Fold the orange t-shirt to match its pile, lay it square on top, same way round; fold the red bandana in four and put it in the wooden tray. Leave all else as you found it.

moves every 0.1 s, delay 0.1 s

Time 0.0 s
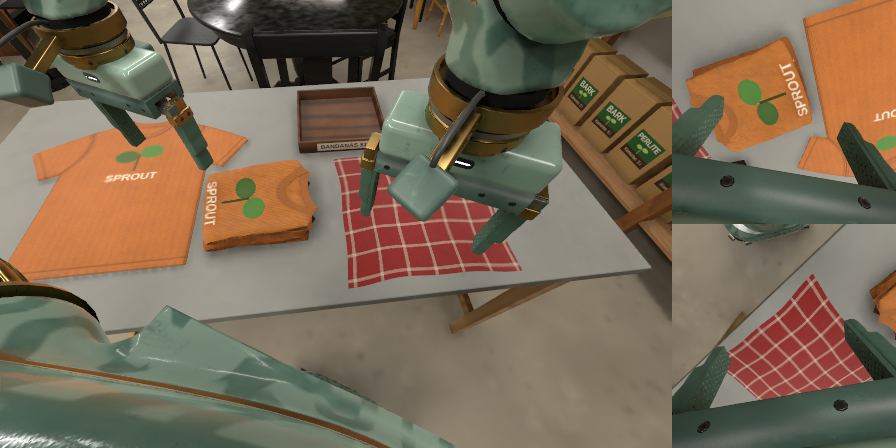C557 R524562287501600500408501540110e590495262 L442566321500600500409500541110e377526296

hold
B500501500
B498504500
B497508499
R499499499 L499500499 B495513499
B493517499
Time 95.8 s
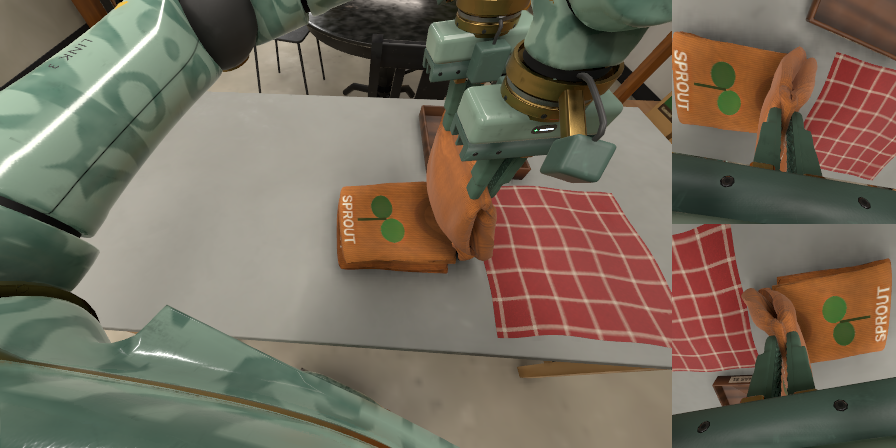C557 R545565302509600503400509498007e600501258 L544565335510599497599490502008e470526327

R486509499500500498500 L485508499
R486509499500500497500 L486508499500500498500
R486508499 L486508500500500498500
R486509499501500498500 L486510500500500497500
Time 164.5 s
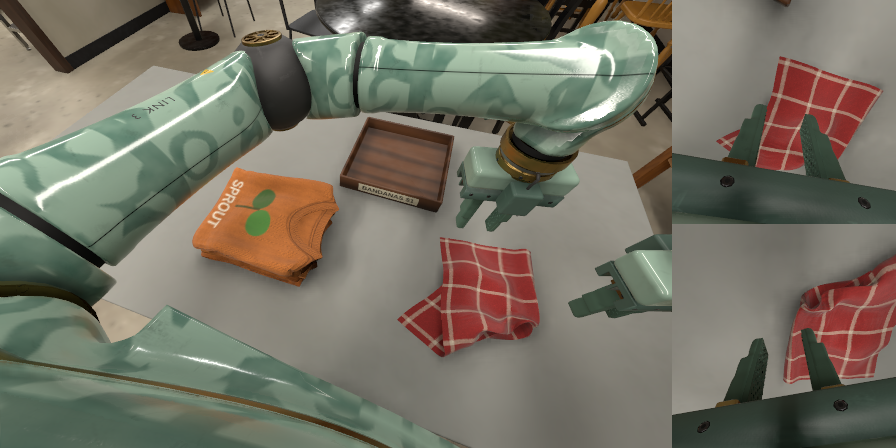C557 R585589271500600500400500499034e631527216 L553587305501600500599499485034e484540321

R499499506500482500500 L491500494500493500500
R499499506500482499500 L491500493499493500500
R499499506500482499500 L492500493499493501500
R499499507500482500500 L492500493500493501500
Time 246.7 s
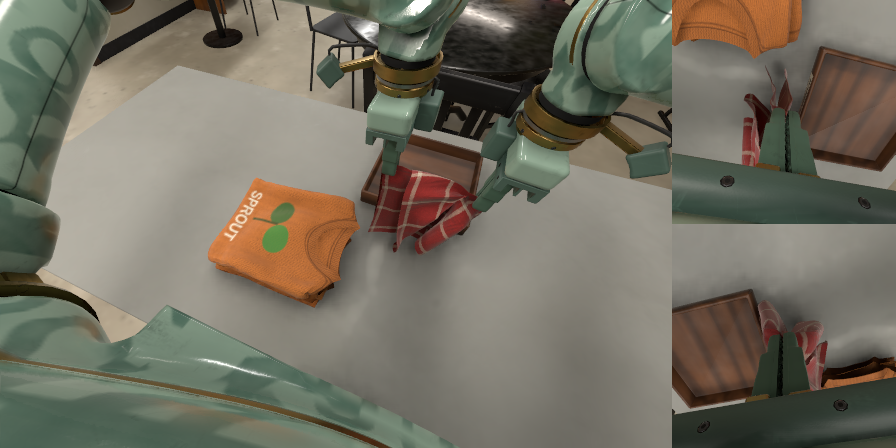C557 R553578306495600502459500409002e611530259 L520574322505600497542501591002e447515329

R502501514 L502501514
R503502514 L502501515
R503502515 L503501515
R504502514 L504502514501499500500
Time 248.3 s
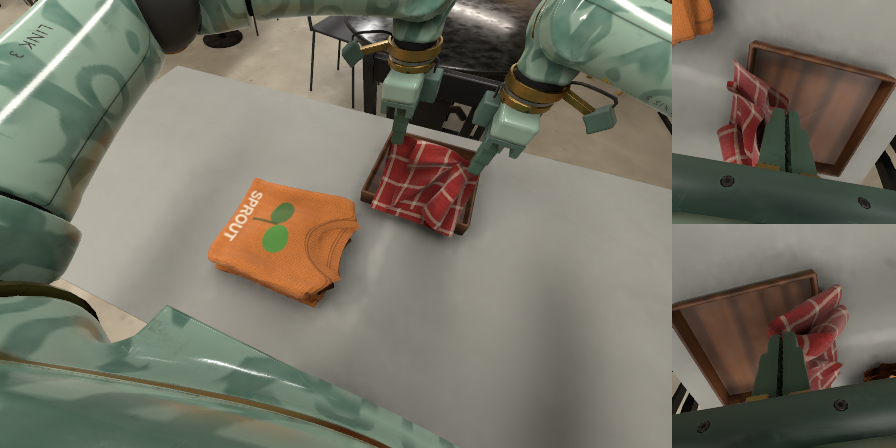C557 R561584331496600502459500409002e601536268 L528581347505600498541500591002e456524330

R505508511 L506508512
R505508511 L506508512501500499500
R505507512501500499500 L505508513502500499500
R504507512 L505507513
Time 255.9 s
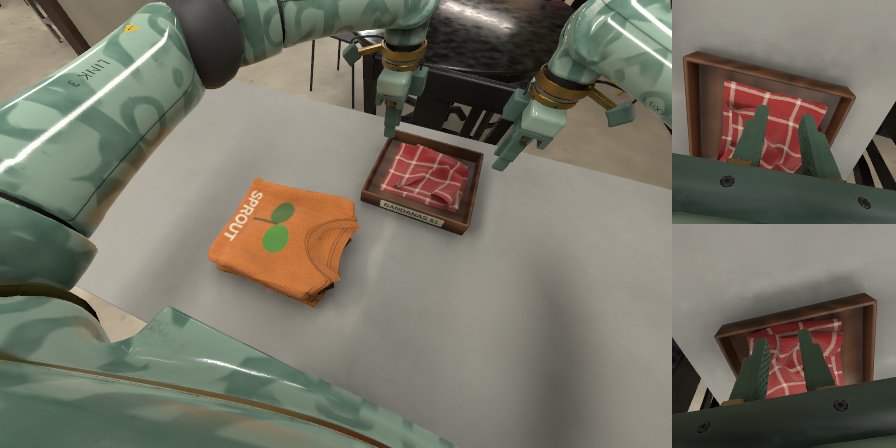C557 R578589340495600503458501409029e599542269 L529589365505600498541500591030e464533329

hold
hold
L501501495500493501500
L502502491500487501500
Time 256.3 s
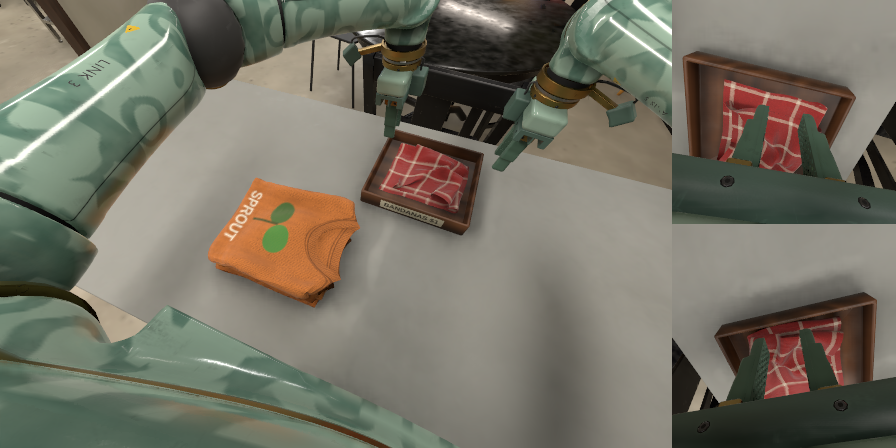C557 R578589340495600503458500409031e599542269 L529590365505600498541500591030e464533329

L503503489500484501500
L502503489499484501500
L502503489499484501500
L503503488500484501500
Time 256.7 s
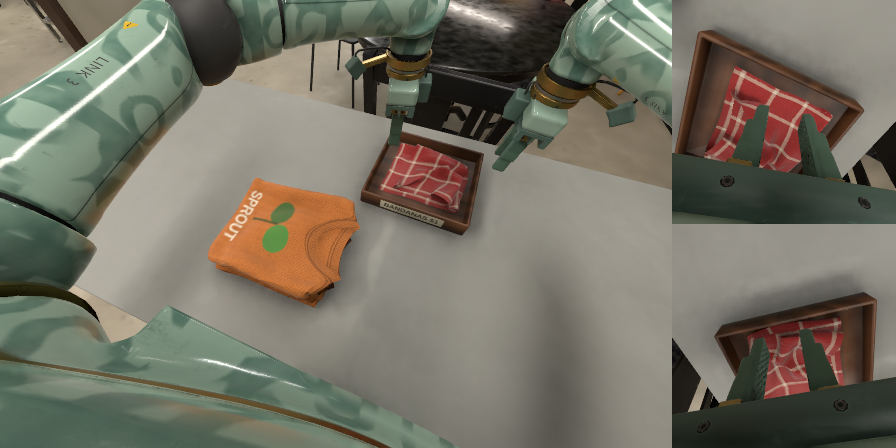C557 R578589340495600503458500409031e599542269 L530591360503600498519501598030e464532329

L503503488500483501500
L503503488499484501500
L503503489499484500500
L502503489500484500500e501493500
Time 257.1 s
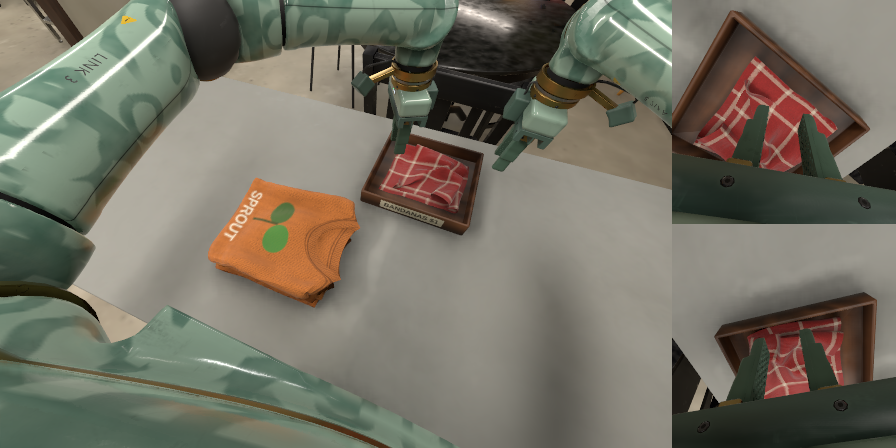C557 R578589340495600503458500409031e599542269 L532593355502600499495501600030e464530329

L502503488500484501500
L503503488500484501500
L503506490500485501500
L502508491500485500500
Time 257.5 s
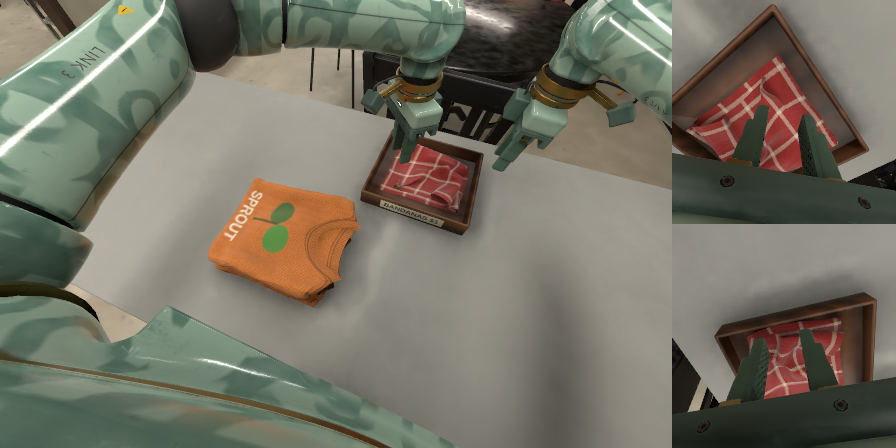C557 R578589340495600503458500409031e599542269 L533595351501600500471501596030e464528329

L502509491499485500500
L502508491499485500500
L503509490500485501500
L502509491500485501500
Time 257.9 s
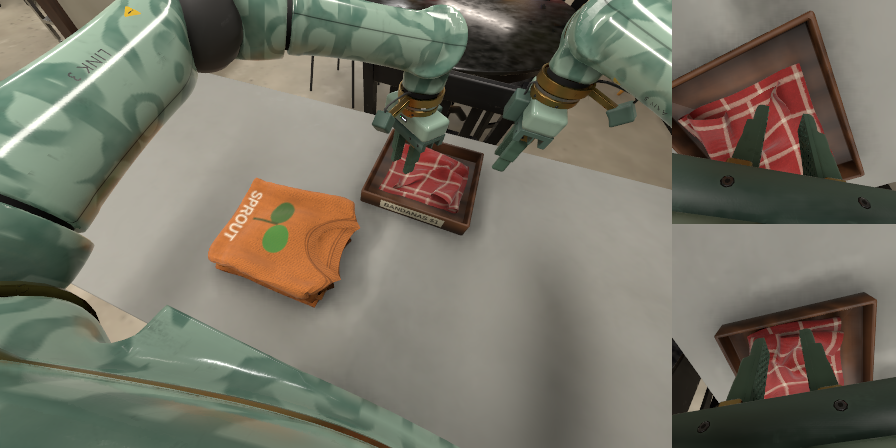C557 R578589340495600503458500409031e599542269 L534598347501600499451501587030e466528329

L502509491500486500500
L502508492500487500500
L502505494500491500500
hold
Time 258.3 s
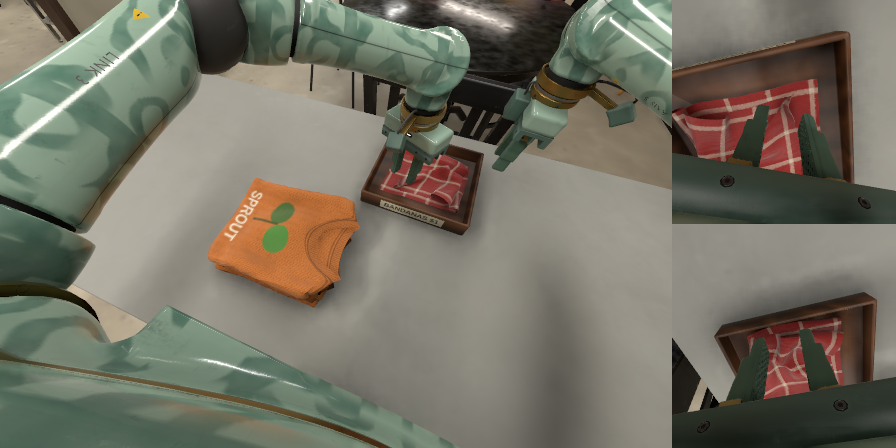C557 R578589340495600503458500409031e599542269 L535602344500600500435500576030e467528328

L500499499500500500500
L499499500
L499500500
L499505500
L499510500
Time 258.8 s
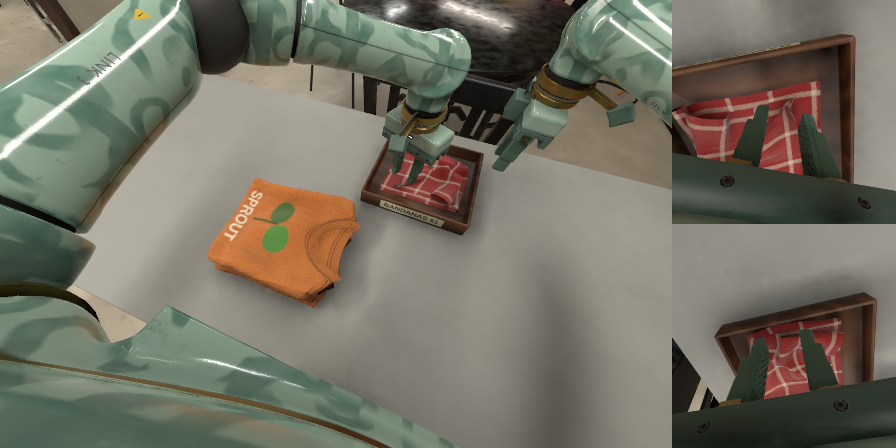C557 R578589340495600503458500409031e599542269 L535603344500600500434500575030e467528328

L499512500
L499512500
L500513500
L500512500
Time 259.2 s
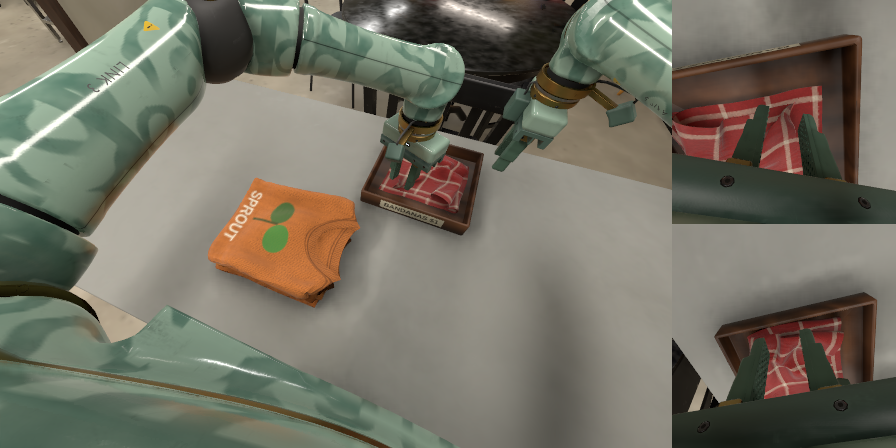C557 R578589340495600503458500409031e599542269 L534607344500600500434500575030e468531328

L499507500
L499502500
hold
L500499499500500500493
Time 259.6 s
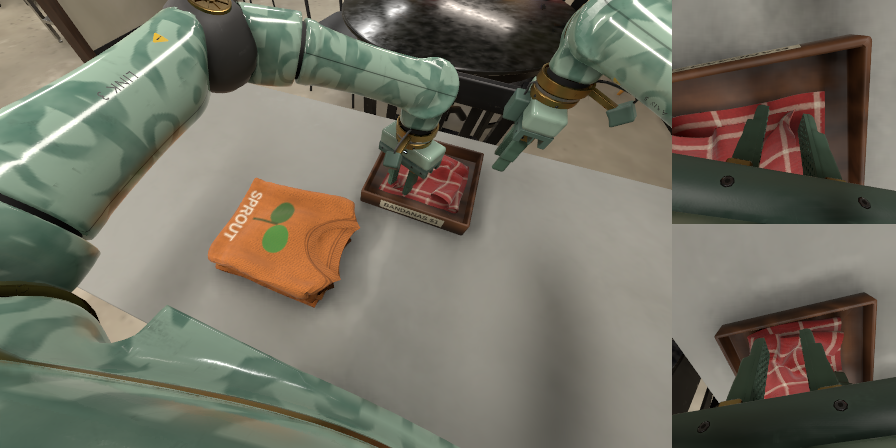C557 R578589340495600503458500409031e599542269 L534611344500600500434500575030e468533328

hold
hold
hold
L500499500500500500492
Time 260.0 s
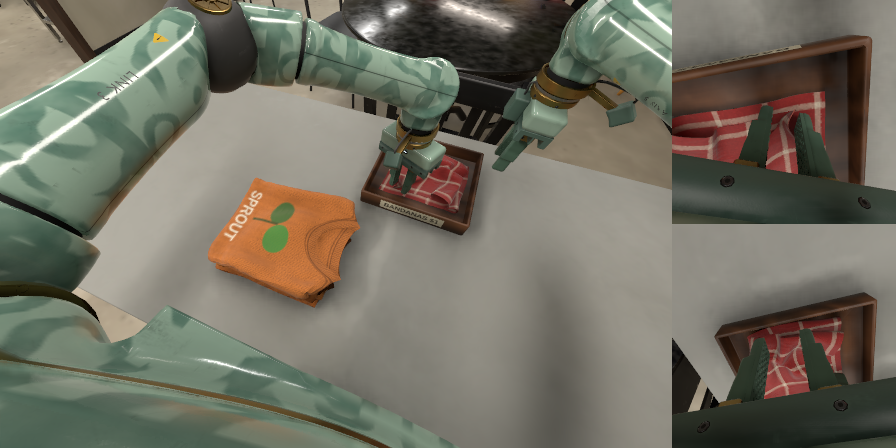C557 R578589340495600503458500409031e599542269 L534611344500600500434500575023e468533328

hold
hold
hold
L500500499501500500493
hold
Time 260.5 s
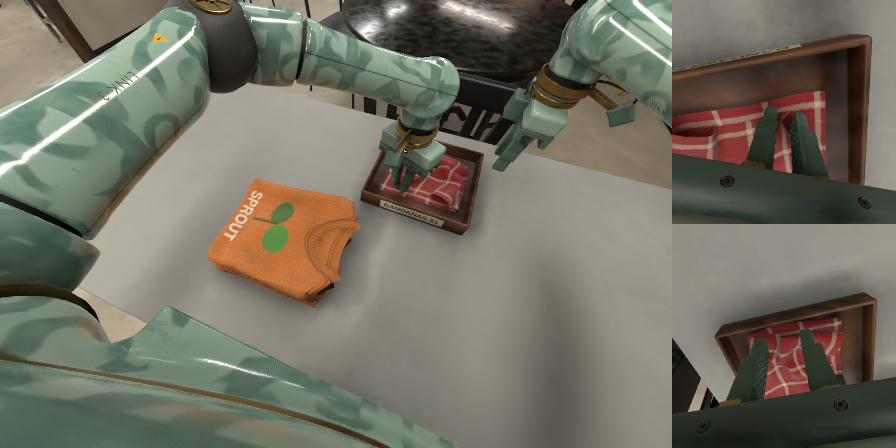C557 R578589340495600503458500409031e599542269 L534611344500600500434500575015e468533328

L499499500500500500503
L499499500
hold
hold
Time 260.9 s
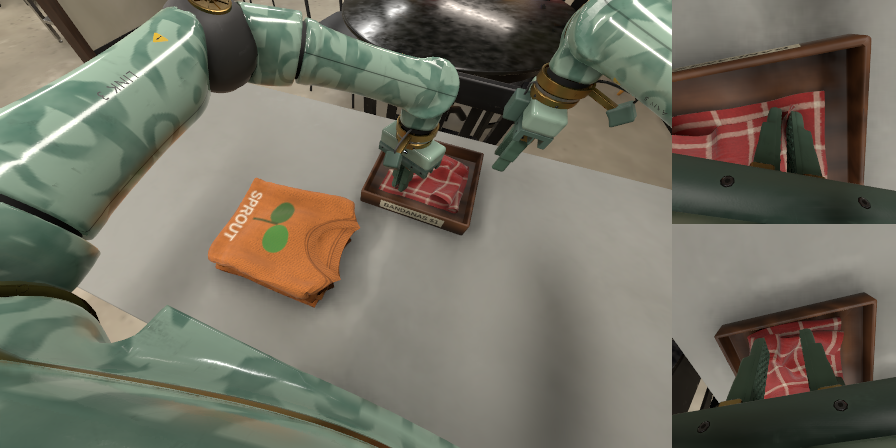C557 R578589340495600503458500409031e599542269 L534611344500600500434500575008e468533328

L500499499500500500495
hold
hold
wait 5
L497498501e499495500
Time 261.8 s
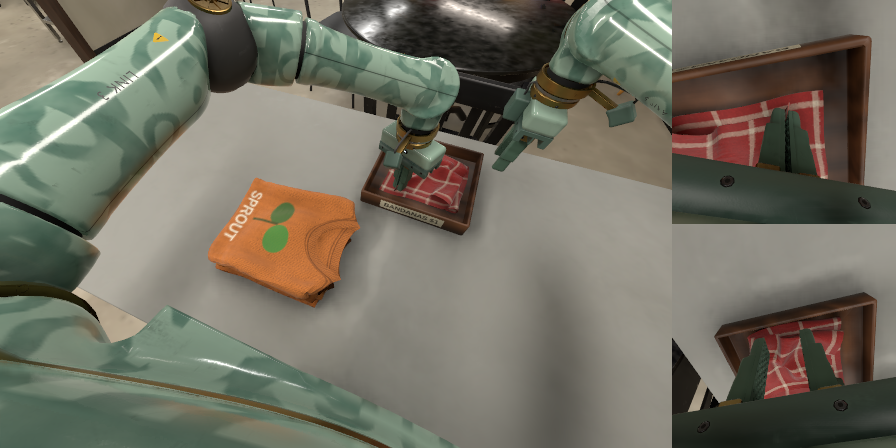C557 R578589340495600503458500409031e599542269 L534611344500600500434500575002e468533328

L494496501
L493495502
L493495502
L494497502500500501500
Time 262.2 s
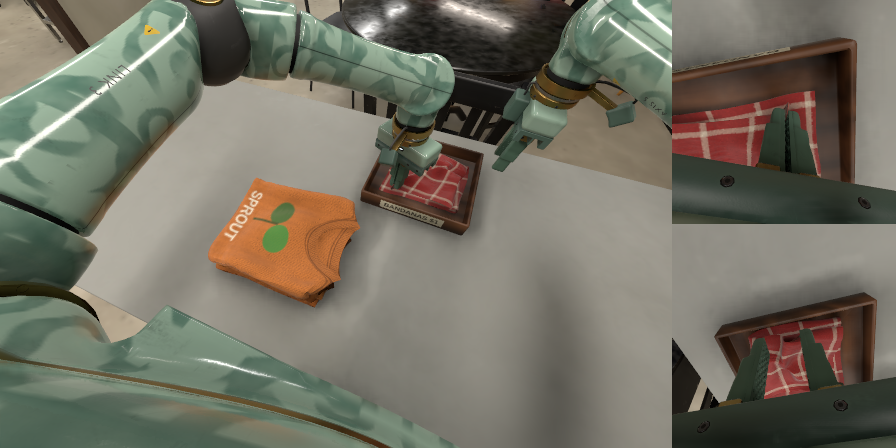C557 R578589340495600503458500409031e599542269 L532610345500600500434500575002e467532329

L495500501501500502500
L495502501501500502500
L495501501501500502500
L495501501501500503500
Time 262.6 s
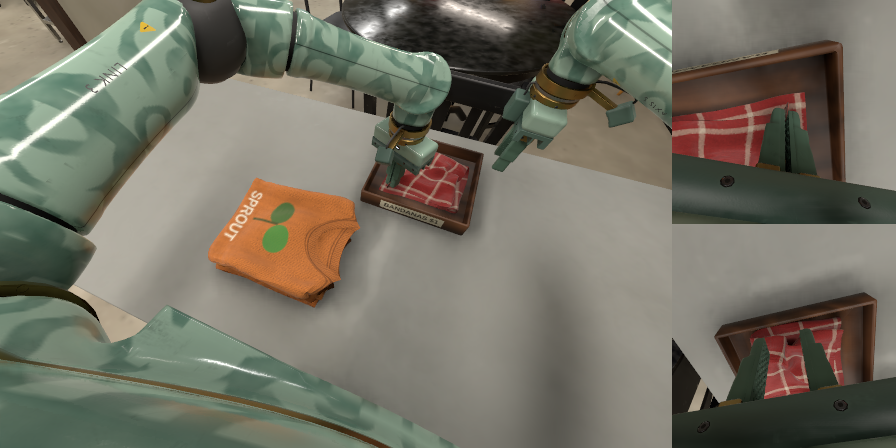C557 R578589340495600503458500409031e599542269 L530610346498600501434498575002e466531329

L496501501
L497501500501500501500
hold
hold
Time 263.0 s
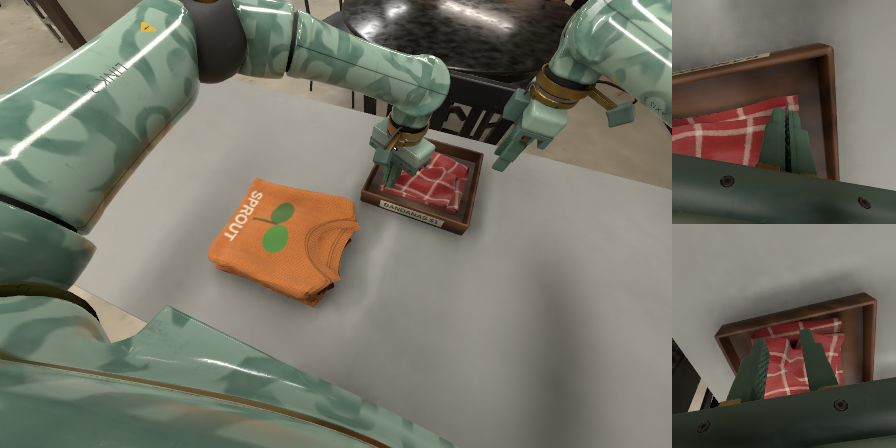C557 R578589340495600503458500409031e599542269 L529610346495600502434496575002e466531329

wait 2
L499500498500500501500
L499501496
L499501495501500501500
L498501496501500501500
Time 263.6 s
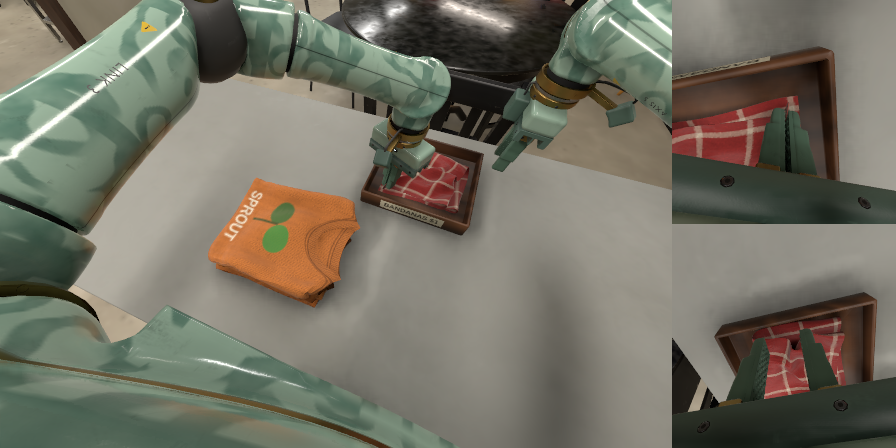C557 R578589340495600503458500409031e599542269 L528611345494600502434495575002e466531329

hold
hold
L500500499
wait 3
L500499499500500500510
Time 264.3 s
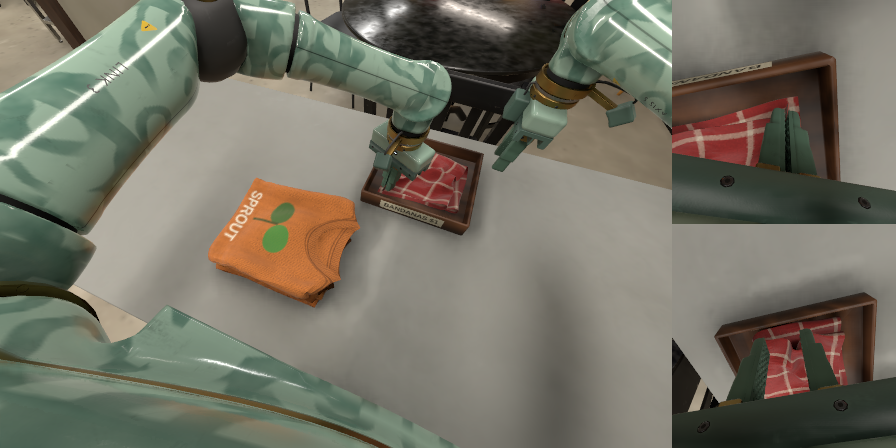C557 R578589340495600503458500409031e599542269 L528611345494600503434494575002e466531329

L500499499500500500507
hold
hold
L499500500
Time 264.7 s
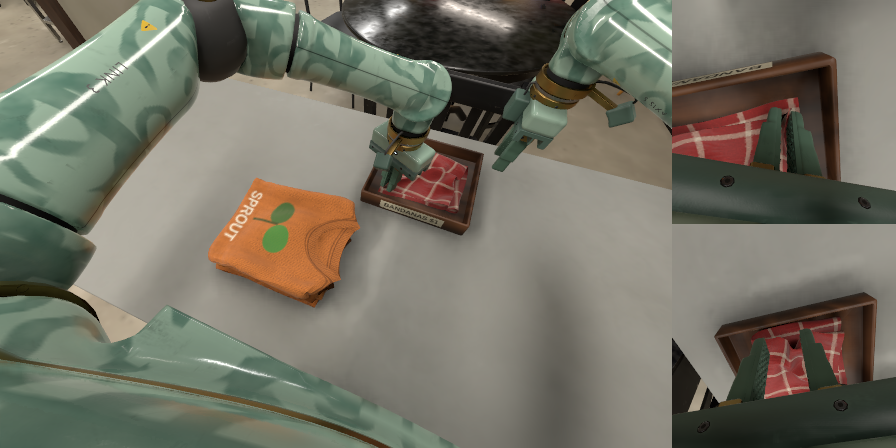C557 R578589340495600503458500409031e599542269 L528611344494600503434494575008e466531329

hold
L500500500500500500507
L500499499
hold
hold
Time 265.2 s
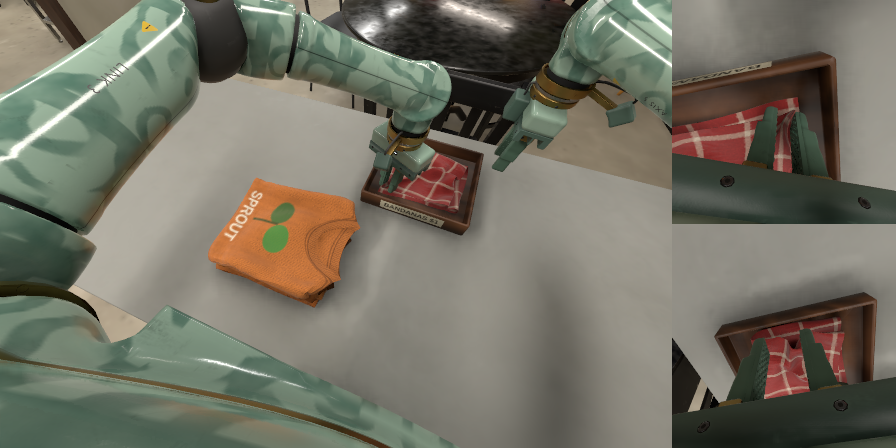C557 R578589340495600503458500409031e599542269 L528611344494600503434494575015e466531329

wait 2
L500495500
L500488499
L499483499
L499481499
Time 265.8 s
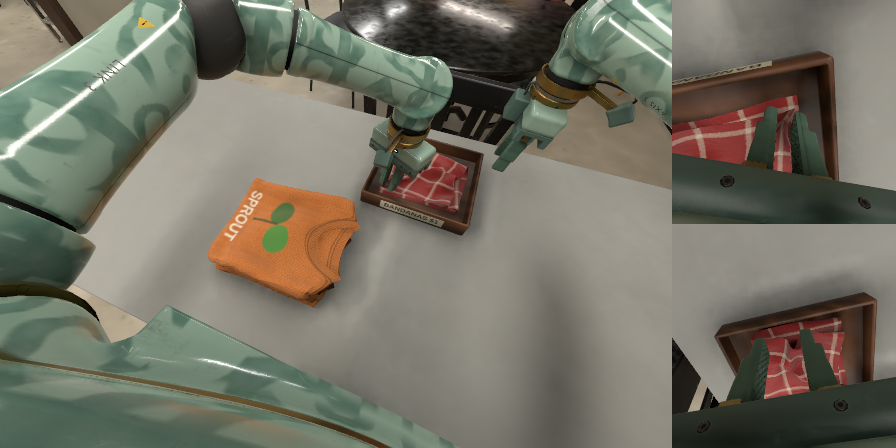C557 R578589340495600503458500409031e599542269 L528609344494600503434494575015e466529329

L496478500499500499508
L491472500499500498500
L487468500498500496514
L485466501498500496500
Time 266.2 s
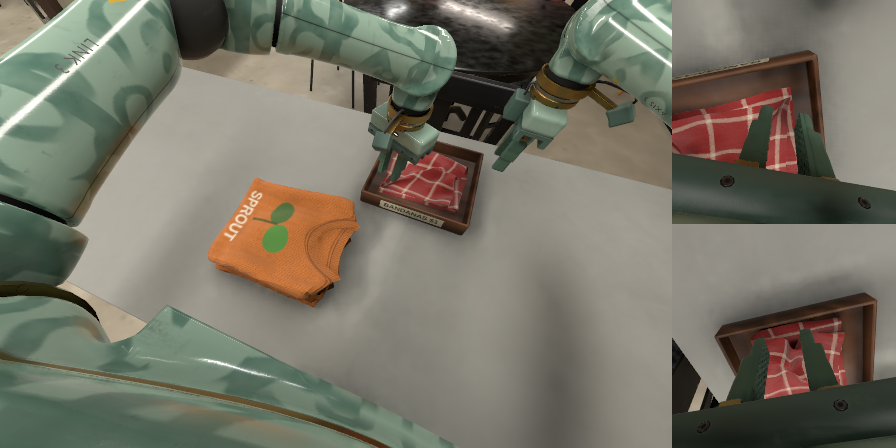C557 R578589340495600503458500409031e599542269 L526600344495600502434495575023e462524329

L488474501498500497500
L494487500
hold
L500500499500500500500
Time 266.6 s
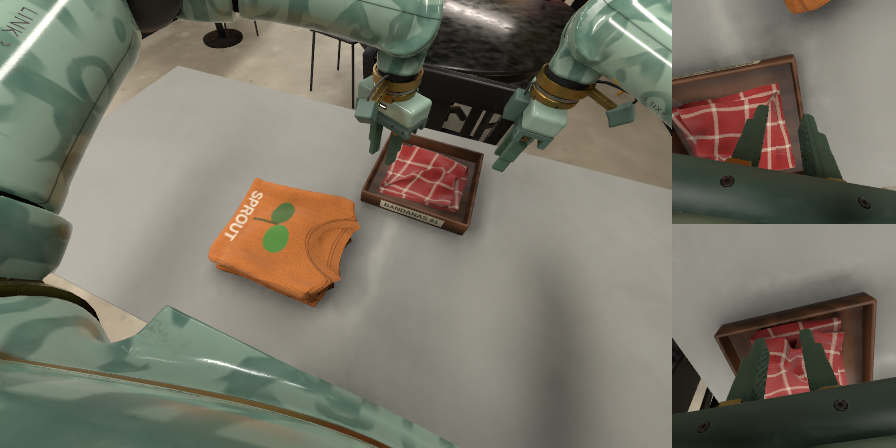C557 R578589340495600503458500409031e599542269 L522589345500600500434500575031e454519330

hold
hold
hold
R504491489499502499509 L488491498500500500510
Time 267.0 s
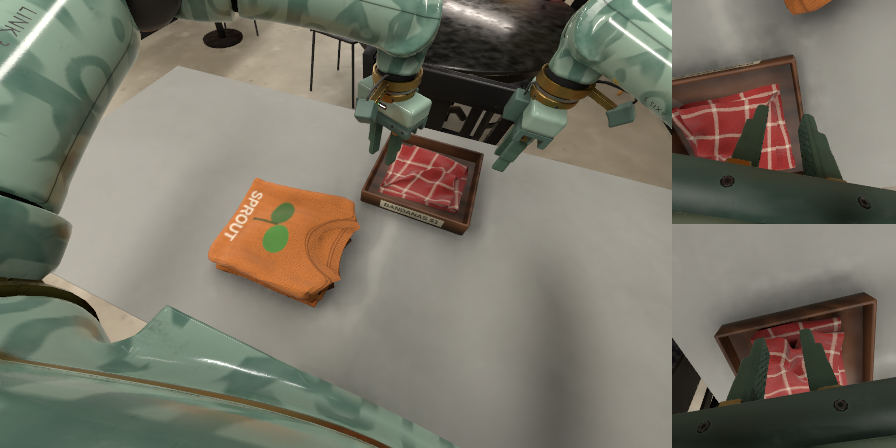C557 R578589340495600503458500409031e599542269 L522590345500600500434500575031e454519330

R508483478499505499519 L476483496500500500520
R509478471499507498500 L470478495
R509478471499507499510 L470479494500500500510
R509479472499506499500 L471479495
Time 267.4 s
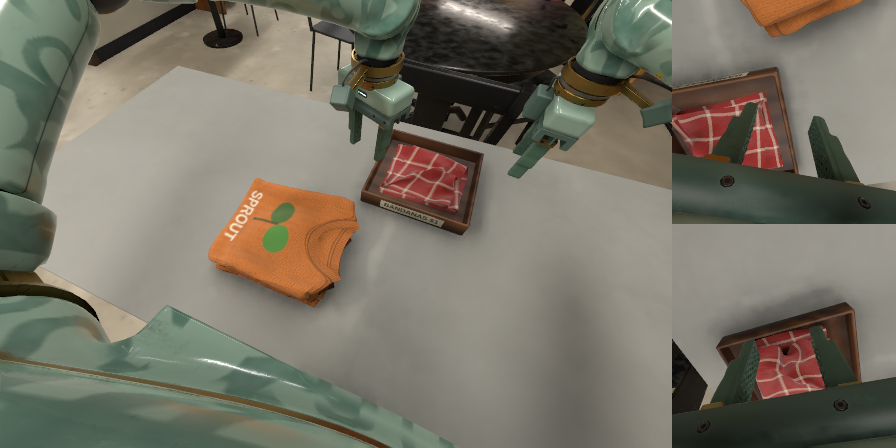C557 R581583332497600502452500412060e606538264 L513583344501600500434500575061e445515330

R509479472499506499510 L471479496500500501510
R509479472499507499500 L470479495e472485491
R509479472498507499510 L470479495500500501510
R509479472498507499500 L470479495
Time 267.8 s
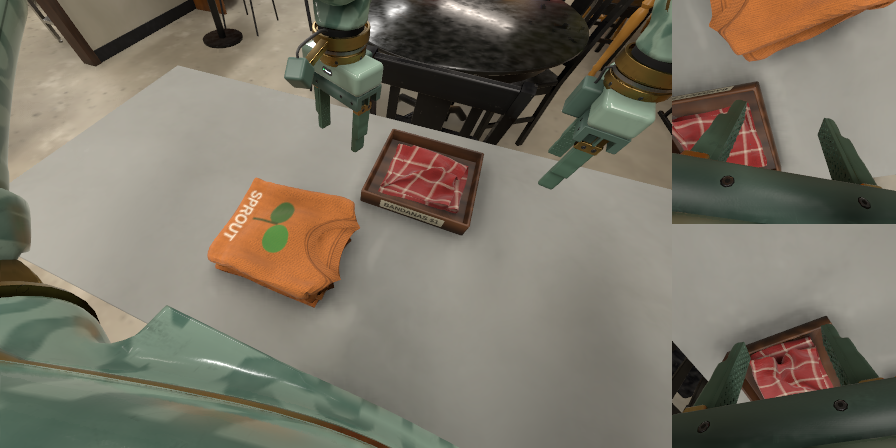C557 R585574320499600502443501418080e614531255 L500574341500600500434500575081e432508327

R509479473499506499500 L472480496
R505486482499504499500 L482488497
hold
hold
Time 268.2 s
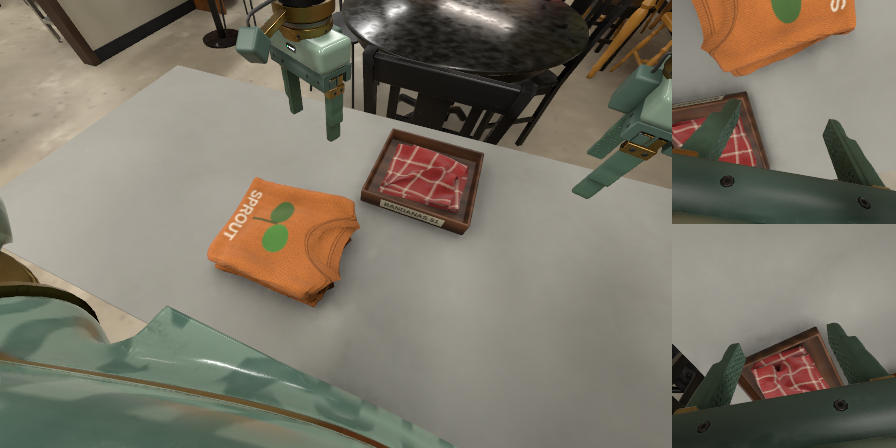C557 R587567312500600501438501422080e619525248 L491568340500600500434500575081e422505323

L500499500
R500499498
hold
L500500500
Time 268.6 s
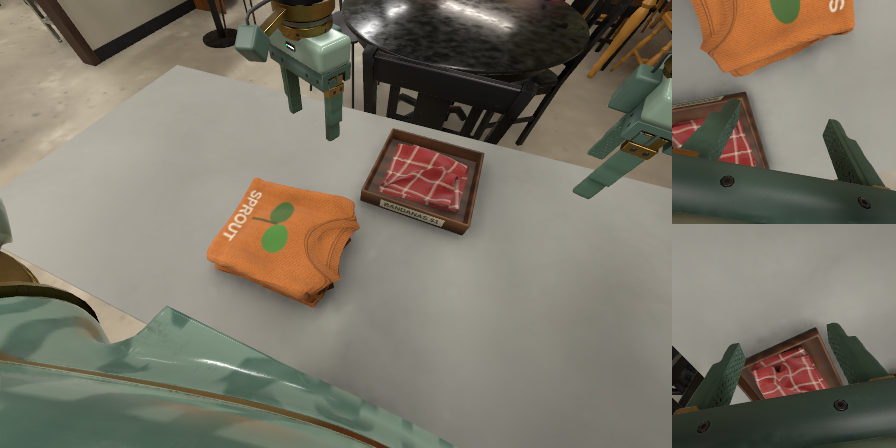C557 R587567311500600500438500422080e619525248 L491567340500600500434500575081e422505323

R500500500
hold
hold
hold
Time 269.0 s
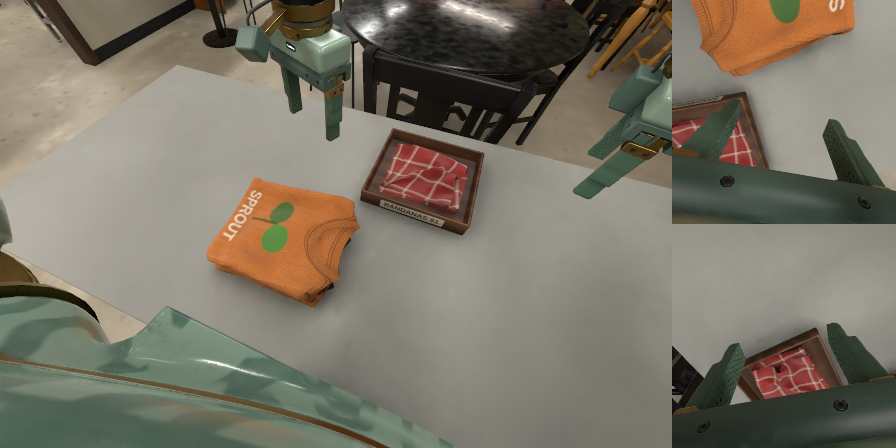C557 R587567311500600500438500422080e619525248 L491568340500600500434500575081e422505323

hold
hold
hold
hold
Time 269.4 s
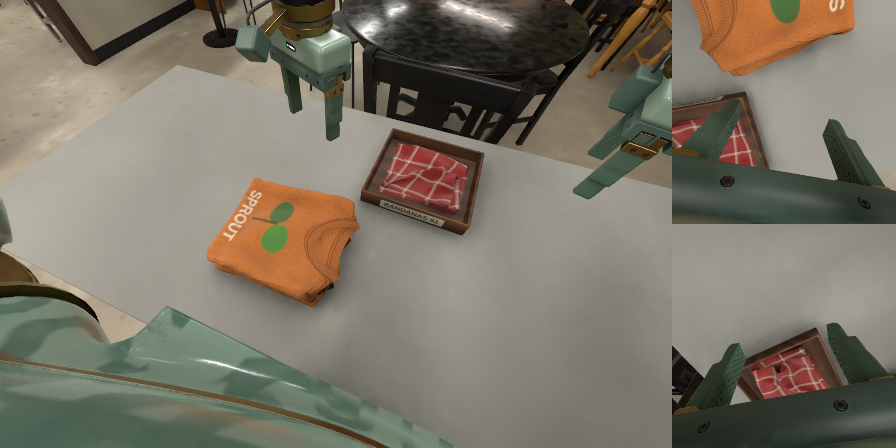C557 R587567311500600500438500422080e619525248 L491568340500600500434500575081e422505323

hold
hold
hold
hold
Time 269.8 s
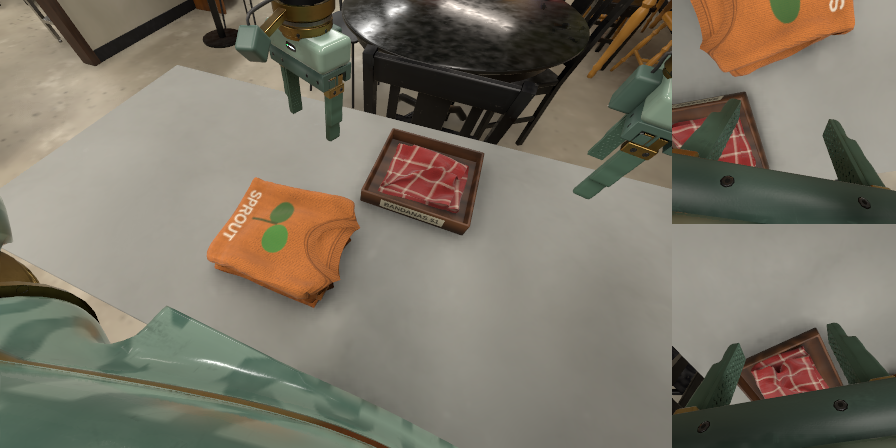C557 R587567311500600500438500422080e619525248 L491568340500600500434500575081e422505323

done
